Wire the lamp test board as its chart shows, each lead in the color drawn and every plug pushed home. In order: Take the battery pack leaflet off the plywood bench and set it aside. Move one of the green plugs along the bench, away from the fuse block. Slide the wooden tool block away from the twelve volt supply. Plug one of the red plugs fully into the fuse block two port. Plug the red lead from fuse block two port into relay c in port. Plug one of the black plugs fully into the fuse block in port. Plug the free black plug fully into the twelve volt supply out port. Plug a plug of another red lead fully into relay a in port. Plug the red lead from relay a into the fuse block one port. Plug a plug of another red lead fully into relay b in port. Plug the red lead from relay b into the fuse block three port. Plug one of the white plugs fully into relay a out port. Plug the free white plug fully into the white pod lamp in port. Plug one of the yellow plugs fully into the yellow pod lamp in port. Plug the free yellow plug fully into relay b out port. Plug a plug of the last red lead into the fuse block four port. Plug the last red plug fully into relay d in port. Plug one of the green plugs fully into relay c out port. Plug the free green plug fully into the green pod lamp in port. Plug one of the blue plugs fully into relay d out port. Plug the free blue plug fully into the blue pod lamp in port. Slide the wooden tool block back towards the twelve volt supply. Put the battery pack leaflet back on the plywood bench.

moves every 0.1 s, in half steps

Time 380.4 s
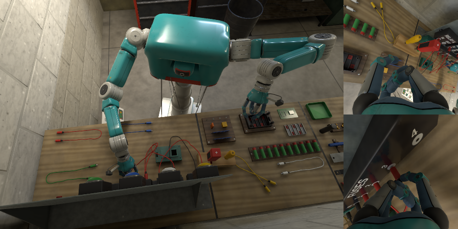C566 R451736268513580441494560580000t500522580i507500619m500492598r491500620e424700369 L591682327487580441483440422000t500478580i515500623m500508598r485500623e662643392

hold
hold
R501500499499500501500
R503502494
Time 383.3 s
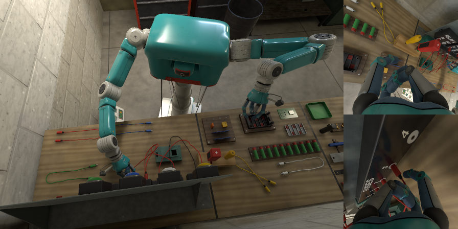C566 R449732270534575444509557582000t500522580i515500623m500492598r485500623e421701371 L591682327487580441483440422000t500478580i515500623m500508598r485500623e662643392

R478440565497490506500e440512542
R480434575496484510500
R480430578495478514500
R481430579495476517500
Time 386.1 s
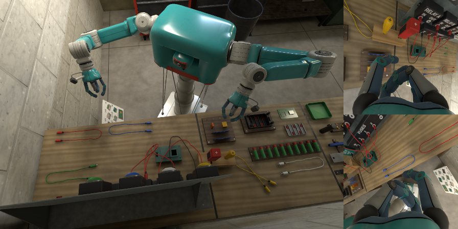C566 R413690361519580443475560576000t500522580i515500623m500493598r485500623e390687450 L566682325471580447462440430000t500478580i515500623m500508598r485500623e652643368

B477492397
B477491392
R499498501 L500498500500502500500 B477489389
B479488391
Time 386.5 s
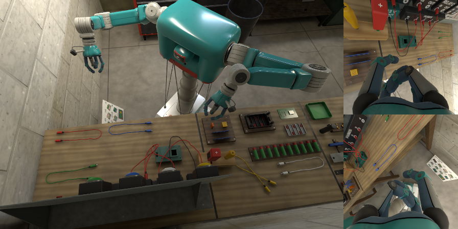C566 R404690397506580440493560579000t500522580i515500623m500493598r485500623e401687488 L545682328460580455447440440000t500478580i515500623m500508598r485500623e639642350

B480486394
L499498499 B480485396
B481484402
R501498499 B482482410
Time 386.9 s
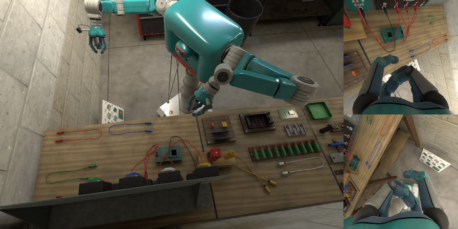C566 R402690434492580440511560579000t500522580i515500623m500493598r485500623e418687521 L524682334451580466435440454000t500478580i515500623m500508598r485500623e622642335

B484480417
B486479425
R499498499 B488477436
L501498499 B491476450
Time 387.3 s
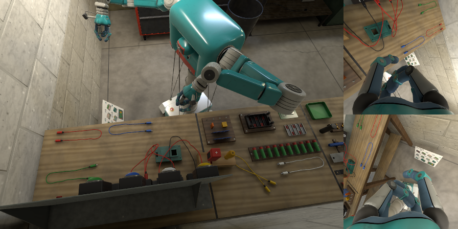C566 R404690455483580442522560577000t500522580i515500623m500492598r485500623e434687541 L511682340446580473429440464000t500478580i515500623m500508598r485500623e607642327

R500498497 L501498499500498500500 B494475463
B495474482
R499498496 L500498500 B489473506
L507498499 B479472524
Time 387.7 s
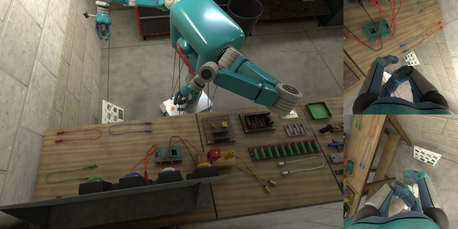C566 R404690457483580442523560576000t500522580i515500623m500493598r485500623e437687544 L509682341447580473428440464000t500478580i515500623m500508598r485500623e606642327

R510492501 B468475523
L509494506 B458478529
R503498503 B452480539
R501498499 L503498500 B448482547
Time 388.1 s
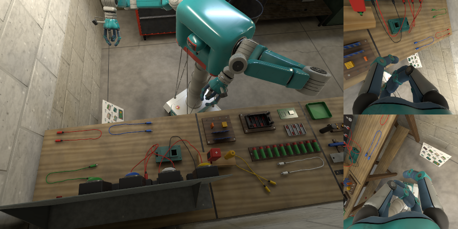C566 R422690443494580440509560579000t500522580i515500623m500493598r485500623e437687535 L547682348452580464436440452000t500478580i515500623m500508598r485500623e638643347

B447484549
R501498501 B449488545
R499500499500498500500 B453491541
B460493534
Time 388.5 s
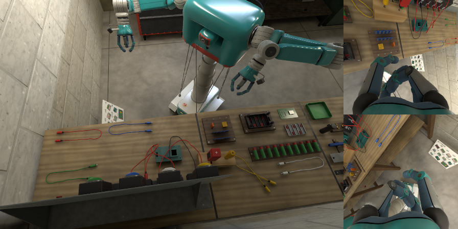C566 R441690433504580440495560580000t500522580i515500623m500493598r485500623e441687525 L580682360458580456445440442000t500478580i515500623m500508598r485500623e674643379

L499498499 B471495521
R497498500 B482496505
R494500500500502500500 B494496496
L493500496 B507496499
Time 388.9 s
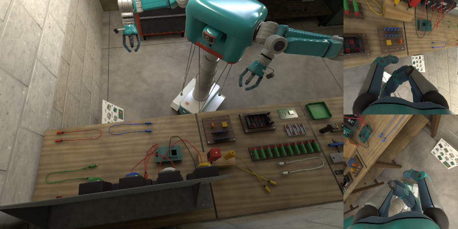C566 R449689433506580440491560579000t500522580i515500623m500493598r485500623e444687525 L591681367460580454448439440000t500478580i515500623m500508598r485500623e684643390

B520496512
B533497530
R499500493 L500500494 B543499547
R500500492 B553501558
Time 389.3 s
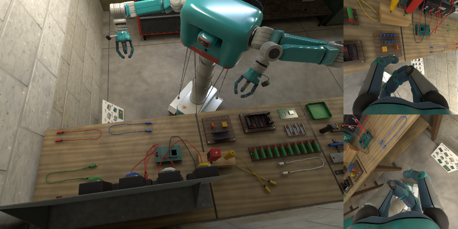C566 R440690417508580440490560579000t500522580i515500623m500492598r485500623e436687513 L584682354462580453450440438000t500478580i515500623m500508598r485500623e677643381

B560503562
B564504560
B565506558
L503498500 B564507553
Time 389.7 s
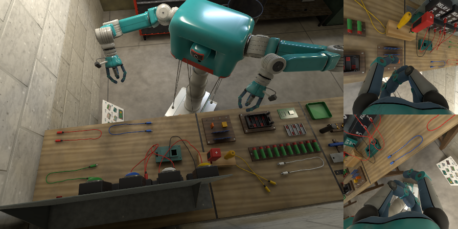C566 R435690381515580442479560577000t500522580i515500623m500493598r485500623e417687471 L586682338468580449458440432000t500478580i515500623m500508598r485500623e675643376

B561508542
L500498500 B553509529
B544510516
R500496506 B533511501
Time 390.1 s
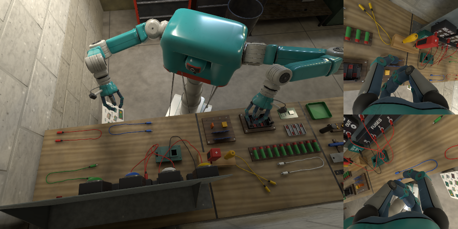C566 R436690341524580445468560573000t500522580i515500623m500493598r485500623e405687430 L592682321477580445469440426000t500478580i515500623m500508598r485500623e674643374

L500496506 B520511489
hold
hold
L503496506
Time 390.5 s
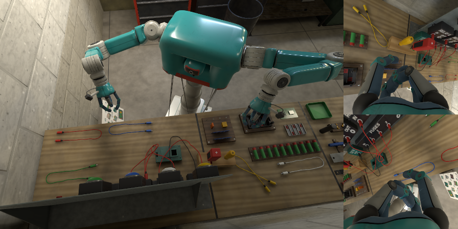C566 R433690341523580444470560574000t500522580i515500623m500493598r485500623e403687428 L588682317475580445467440427000t500478580i515500623m500508598r485500623e671643366

hold
hold
hold
hold
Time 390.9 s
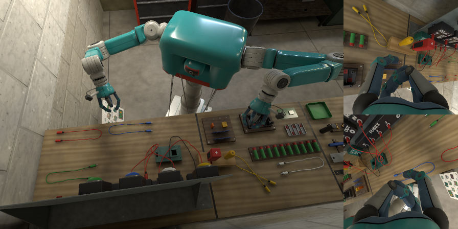C566 R433690341523580444470560574000t500522580i515500623m500493598r485500623e403687428 L588682317475580445467440427000t500478580i515500623m500508598r485500623e671643366

hold
hold
L520510491500506500500 B500500500
L542522480500514500500
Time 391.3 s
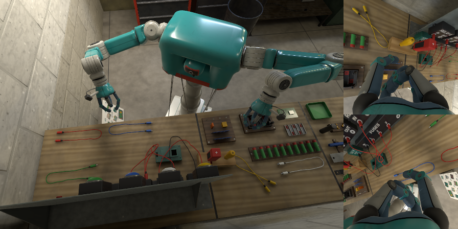C566 R432690341523580444470560574000t500522580i515500623m500492598r485500623e403687428 L591683315473580446465440428000t500478580i515500623m500508598r485500623e672645366

L567536465500520500500
L582542462500526500500
L589546461500528500500e530562560
L590548456499530499500e520548551
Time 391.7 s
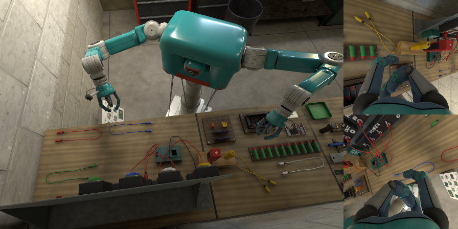C566 R433690341523580444470560574000t500522580i515500623m500493598r485500623e403687428 L608693307463580453452440436000t500478580i515500623m500508598r485500623e680658379

L587548454499530499500e513536535
L589548455499530499500
L587548457499530499500
L590550456499530499500e496480490
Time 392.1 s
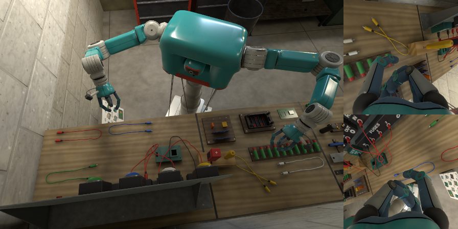C566 R433690341523580444470560574000t500522580i515500623m500493598r485500623e403687428 L626704297454580461440440448000t500478580i515500623m500508598r485500623e682662384

L587550457499528499500e490462473
L587550457500526497500e484460456
L587550459501524499500e478464442
L589552461500524500500e469466428
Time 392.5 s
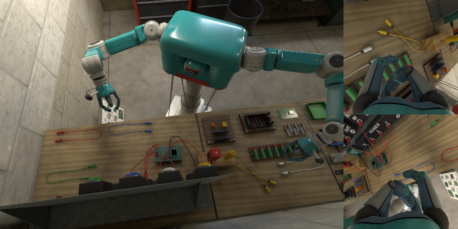C566 R433690341523580444470560574000t500522580i515500623m500493598r485500623e403687428 L642714289448580470432440458000t500478580i515500623m500508598r485500623e679655375

L589552461499522499500e462476416
L586552461499520499500e455496406
L575550464500518500500e455526406
L569554467499518501500e454556407
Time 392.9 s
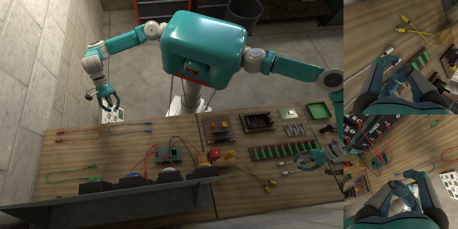C566 R433690341523580444470560574000t500522580i515500623m500493598r485500623e403687428 L662727280444580479426440470000t500478580i515500623m500508598r485500623e669654356

L545560474497512500500e465568430
L513568481499506499500e478566459
L494560492500502500500e486550475
L491542497
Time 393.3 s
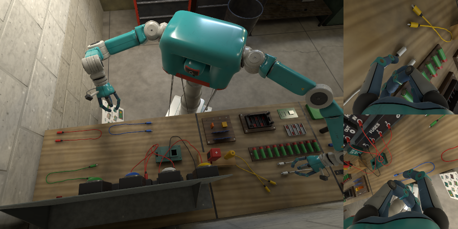C566 R433690341523580444470560574000t500522580i515500623m500492598r485500623e403687428 L664740276442580482425439474000t500478580i515500623m500508598r485500623e664667345

L494522500499500499500
L496508501
hold
hold
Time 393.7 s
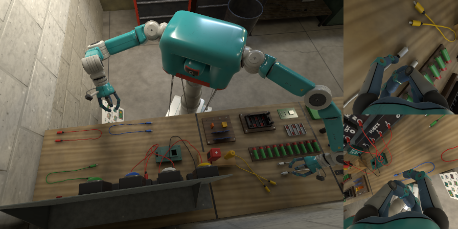C566 R433690341523580444470560574000t500522580i515500623m500493598r485500623e403687428 L663743276443580481424440475000t500478580i515500623m500508598r485500623e663669344

hold
hold
hold
hold
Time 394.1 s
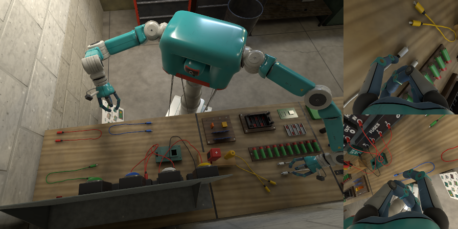C566 R433690341523580444470560574000t500522580i515500623m500493598r485500623e403687428 L663743276443580481424440475000t500478580i515500623m500508598r485500623e663668344

L500498500
L499500499
L496502499500502500500
L493502499
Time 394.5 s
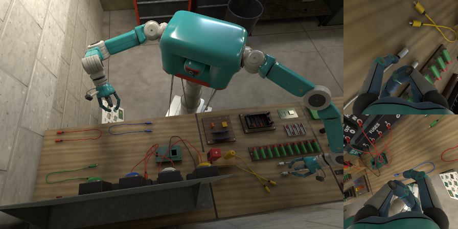C566 R433690341523580444470560574000t500522580i515500623m500493598r485500623e403687428 L663743276443580481424440475000t500478580i515500623m500508598r485500623e663669344

L491504497500502500500
L491504497500502500500
L493504496500502500500
L493502496500502500500
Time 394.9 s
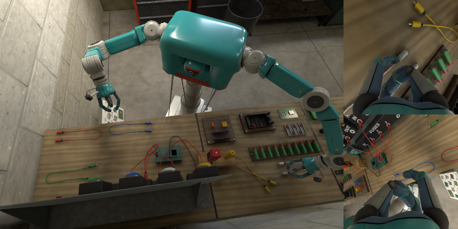C566 R433690341523580444470560574000t500522580i515500623m500493598r485500623e403687428 L661744275443580482424440476000t500478580i515500623m500508598r485500623e662670343

L494502497500502500500
L493502499500502500500
L491504497500502500500
L491504497500502500500
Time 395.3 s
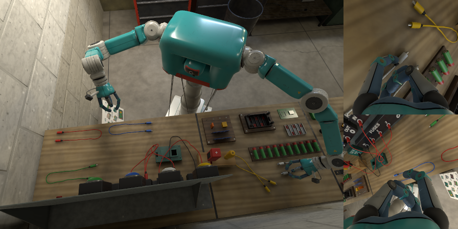C566 R433690341523580444470560574000t500522580i515500623m500492598r485500623e403687428 L659746274442580483423440477000t500478580i515500623m500508598r485500623e661671342

L493504496500502500500
L494504497500502500500
L496504499500502500500
L497506500
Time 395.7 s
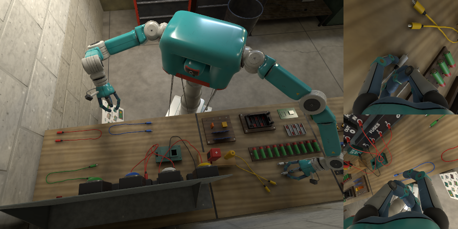C566 R433690341523580444470560574000t500522580i515500623m500493598r485500623e403687428 L658747273442580484423440478000t500478580i515500623m500508598r485500623e660673340

L497508500
L499508501
L501498501
hold
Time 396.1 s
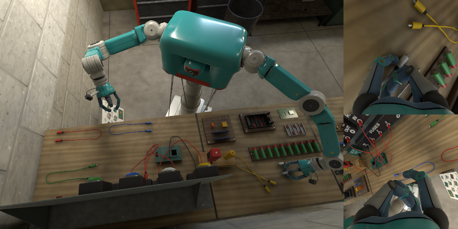C566 R433690341523580444470560574000t500522580i515500623m500493598r485500623e403687428 L658748273442580484423440478000t500478580i515500623m500508598r485500623e659674340

hold
Li500500501
hold
hold
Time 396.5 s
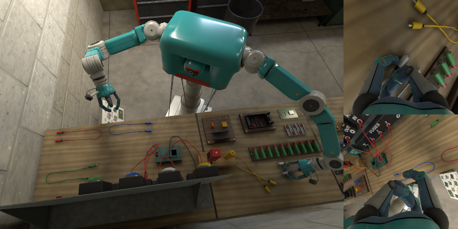C566 R433690341523580444470560574000t500522580i515500623m500493598r485500623e403687428 L658748273442580484423440478000t500478580i514500623m500508598r485500623e659674340

Lr505500500
Li496500500r515500494
Li484500493r516500493
Lr517500490
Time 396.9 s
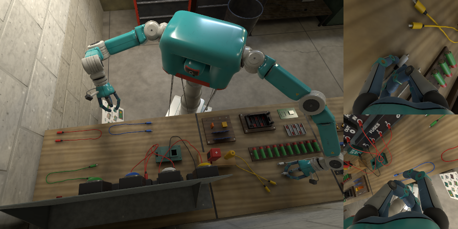C566 R433690341523580444470560574000t500522580i515500623m500493598r485500623e403687428 L658748273442580484423440478000t500478580i513500624m500508598r491500622e659674340

Lr518500488
hold
hold
Lr517500489
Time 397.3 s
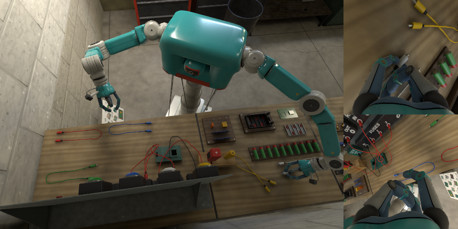C566 R433690341523580444470560574000t500522580i515500623m500492598r485500623e403687428 L658748273442580484423440478000t500478580i513500624m500508598r492500621e659674340

hold
hold
hold
L496488501
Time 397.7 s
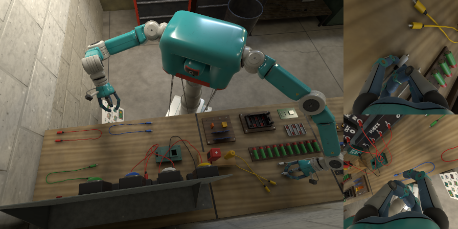C566 R433690341523580444470560574000t500522580i515500623m500493598r485500623e403687428 L658748273442580484423440478000t500478580i514500624m500508598r492500621e659674340

L494474503
L493460501499496501500
L494452503497494503500
L496448501499494504500
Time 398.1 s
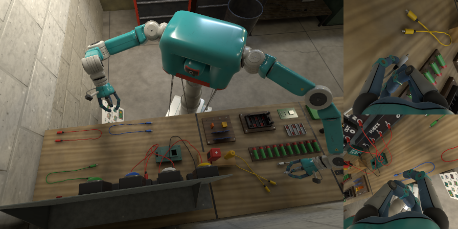C566 R433690341523580444470560574000t500522580i515500623m500493598r485500623e403687428 L657740274442579482424439477000t500478580i514500624m500508598r493500621e662667343

L497446500499494504500
L494440500497494506500
L493430501497492506500
L493420501497490506500
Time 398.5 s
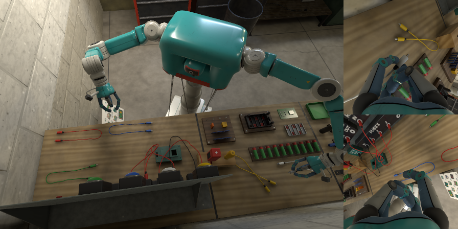C566 R433690341523580444470560574000t500522580i515500623m500493598r485500623e403687428 L656728273440577478427436474000t500478580i514500624m500508598r493500621e665660348

L493410501497490506500
L492402503496488507500
L492398503494488509500
L493396501496486510500
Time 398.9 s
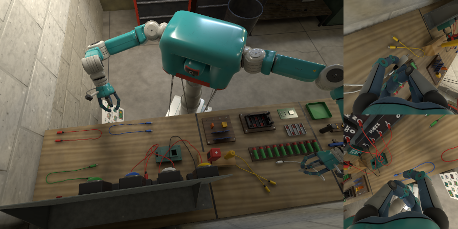C566 R433690341523580444470560574000t500522580i515500623m500493598r485500623e403687428 L654706274438573470434431470000t500478580i514500624m500508598r493500621e670652358

L493396501496486510500
L492398503494486509500
L492396503494486509500
L493402504494486509500
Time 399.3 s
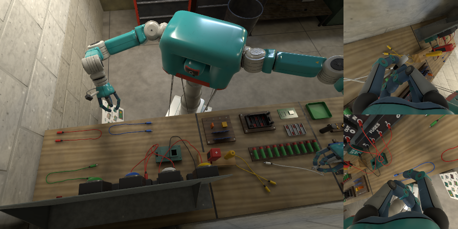C566 R433690341523580444470560574000t500522580i515500623m500492598r485500623e403687428 L652687274437568462441427466000t500478580i514500624m500508598r493500621e674650366

L492406503494486509500
L492410503493488510500
L492410503493488510500
L493410504494486509500
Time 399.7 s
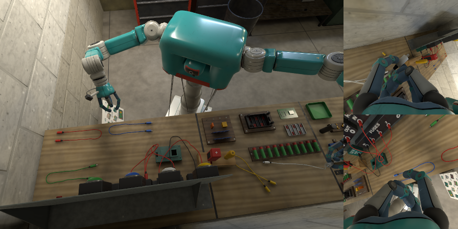C566 R433690341523580444470560574000t500522580i515500623m500493598r485500623e403687428 L650665274437561452451421464000t500478580i514500624m500508598r493500621e675649370

L493410504494486509500
L490414504493488507500
L490418504493488507500
L490420504493488507500
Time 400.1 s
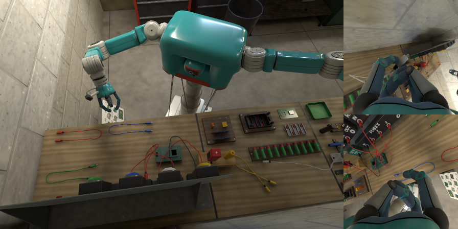C566 R433690341523580444470560574000t500522580i515500623m500493598r485500623e403687428 L648647275439555443459417463000t500478580i514500624m500508598r493500621e675648371

L489422506494488506500
L487426507494486506500
L487426510494486506500
L485426513496486504500
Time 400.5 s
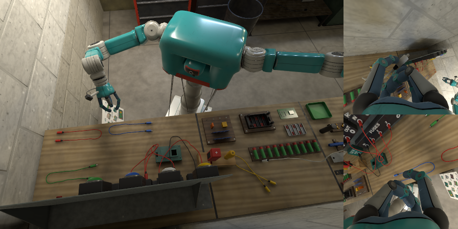C566 R433690341523580444470560574000t500522580i515500623m500493598r485500623e403687428 L646631276443551435466414462000t500478580i514500624m500508598r493500621e674646370

L480428514496486504500
L472430520496486504500
L465430524497484503500
L458438529497484503500
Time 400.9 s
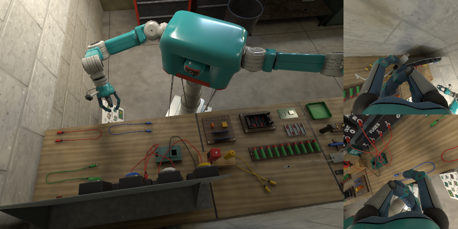C566 R433690341523580444470560574000t500522580i515500623m500493598r485500623e403687428 L639617280450548428472412461000t500478580i514500624m500508598r493500621e673644368

L449448532497486503500
L445458533499486501500
L441462535499486501500e491484497
L434464539499486501500
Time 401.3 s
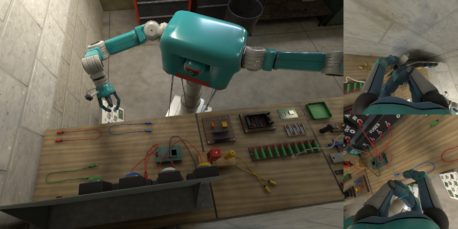C566 R433690341523580444470560574000t500522580i515500623m500492598r485500623e403687428 L628608287457547422478412459000t500478580i514500624m500508598r493500621e671641367

L428464545499486501500
L423472545500486500500
L424478543500488500500
L452486529500492500500
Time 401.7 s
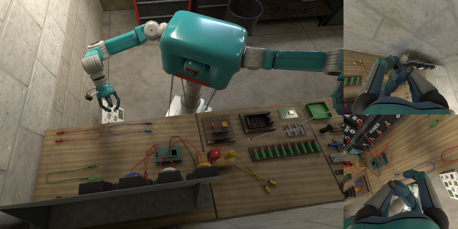C566 R433690341523580444470560574000t500522580i515500623m500493598r485500623e403687428 L612603296465546418482411458000t500478580i514500624m500508598r493500621e667636364

L483494512
hold
hold
L462496519500496500500
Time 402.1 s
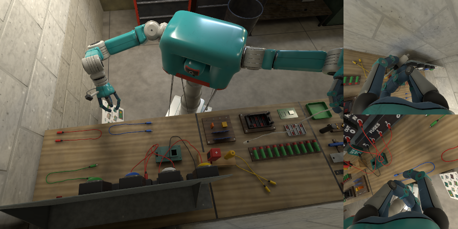C566 R433690341523580444470560574000t500522580i515500623m500493598r485500623e403687428 L611603297466547418482411457000t500478580i514500624m500508598r493500621e667635364

L423494536500490500500e473468488
L403494542500488500500
L403498539500488500500
L406500534501490501500
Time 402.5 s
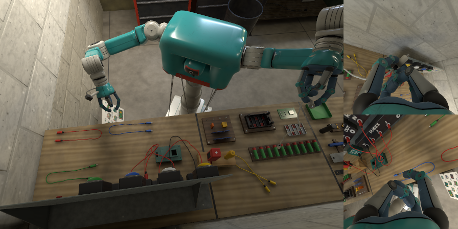C566 R433690341523580444470560574000t500522580i515500623m500493598r485500623e403687428 L591603305473547416486412456000t500478580i514500624m500508598r493500621e659628360

L404500529503492500500
L401500527501492499500e432450481
L401500524500492500500
L403498522501490501500
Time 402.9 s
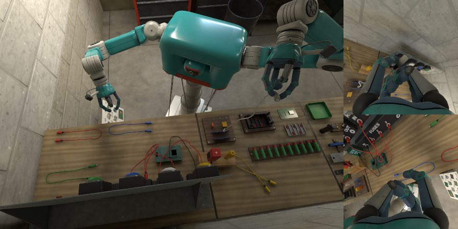C566 R433690341523580444470560574000t500522580i515500623m500493598r485500623e403688428 L570603310479547414489412454000t500478580i514500624m500508598r493500621e644617355

L403500520503492500500
L400500514500492500500
L400500511500492500500
L400500508503494500500e402468500
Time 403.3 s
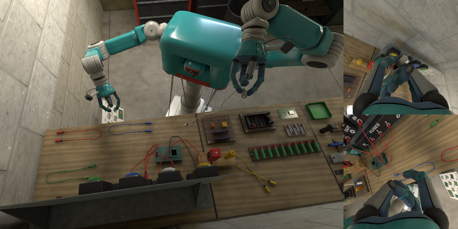C566 R433690341523580444470560574000t500522580i515500623m500492598r485500623e403688428 L548604312485549414492413452000t500478580i514500624m500508598r493500621e624609352

L398500507503494500500e400472505
L398500507500494500500
L400504505500492500500
L402510505503492500500
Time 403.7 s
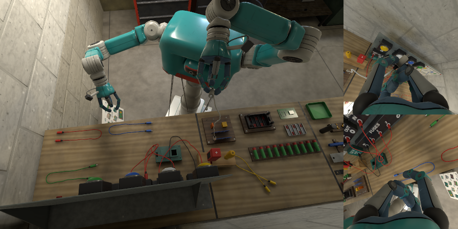C566 R433690341523580444470560574000t500522580i515500623m500493598r485500623e403687428 L526605313490550414494413450000t500478580i514500624m500508598r493500621e602604354

L405518505504492501500
L417530505506494500500
L428538505506494500500
L438540504506494500500
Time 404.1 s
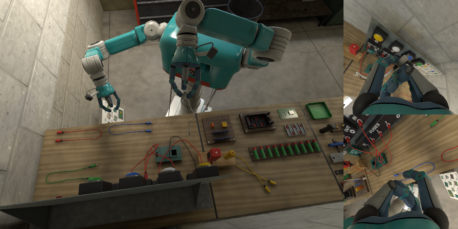C566 R433690341523580444470560574000t500522580i515500623m500493598r485500623e403687428 L510611314494553416497415447000t500478580i514500624m500508598r493500621e582607357

L441538504506494500500
L445540505507494501500
L449544503508494500500
L458548503508494500500
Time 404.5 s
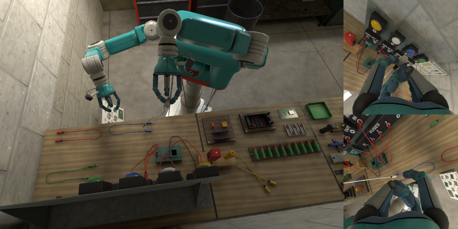C566 R433690341523580444470560574000t500522580i515500623m500493598r485500623e403687428 L498621314498558419499419442000t500478580i514500624m500508598r493500621e568612359

L466546503507494499500
L477544503506496500500
L486538503506496500500
L492534503506498500500
